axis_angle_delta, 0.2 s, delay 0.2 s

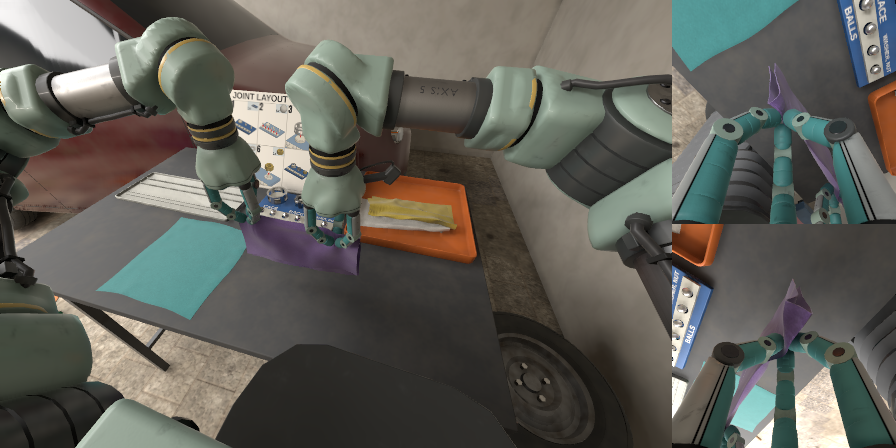R 400 125 173, 9 0 -100, -99 -5 -9, 4, tips 0 -8 147, 9 6 147, -8 7 147. L 392 295 188, 9 0 -100, 99 5 9, 4, tips 0 8 147, 9 -6 147, -9 -7 147. Base. Head 18 42. Camera 104 29 484, 71 23 -67, 31 -95 0

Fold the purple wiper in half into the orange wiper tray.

right position: 4.5 -6.1 1.8; rotation: 0.01 -1.00 0.00 5.7; gripper: 0.0; thumb: 0.0 0.4 -0.2; index: 0.0 -0.2 0.0; middle: 0.0 -0.2 0.0
left position: 4.4 -6.1 1.8; rotation: 0.02 -1.00 0.01 5.5; gripper: 0.0; thumb: 0.0 -0.4 -0.2; index: 0.0 0.2 0.0; middle: 0.0 0.2 -0.1
base: 0.0 0.0 0.0
